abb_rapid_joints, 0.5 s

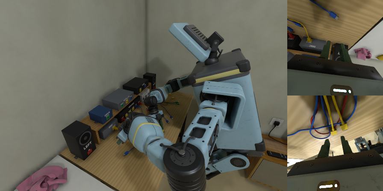R joints 87 -3 -85 80 89 -83 -75, 330 139 50, -45 20 -87, -42 -91 0, 35. L joints 111 87 -100 127 58 -58 50, 459 407 141, 50 0 -86, 0 100 1, 29. Torso joints 420. Base. Camera 105 805 706, 41 -78 -48, -89 -46 -1
T_ROB_R: MoveAbsJ [86.8,-3.1,-84.7,80.1,89.4,-83.4,-74.8], vmax, fine, tool0;
T_ROB_R: g_MoveTo 34.8;
T_ROB_L: MoveAbsJ [111.1,86.5,-100.0,127.0,57.7,-57.7,50.2], vmax, fine, tool0;
T_ROB_L: g_MoveTo 28.8;
Set_torso [420.2];
Set_base [0.0,0.0,0.0];

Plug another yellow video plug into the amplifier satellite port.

T_ROB_R: MoveAbsJ [85.4,-1.0,-84.3,83.7,87.3,-80.4,-67.8], vmax, fine, tool0;
T_ROB_R: g_MoveTo 0.0;
